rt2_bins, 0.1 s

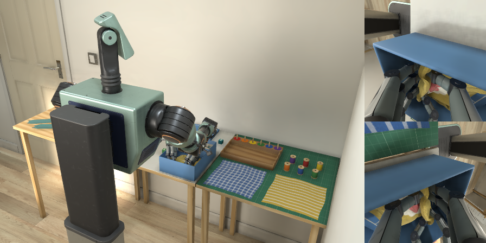R 533 -50 848, -35 27 -89, -92 9 39, 2, tips 0 -9 145, 12 9 147, -12 10 147. L 534 46 847, -35 -28 -90, 92 10 -38, 0, tips 0 8 144, 12 -11 146, -12 -7 148. Base. Camera -761 -713 1819, 79 43 -44, 48 -88 0

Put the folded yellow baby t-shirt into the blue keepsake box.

0 127 128 127 128 128 128 255 128 128 128 128 128 128 128 128 128 127 128 126 128 129 128 255 128 128 128 128 128 128 128 128 128 128 128 128
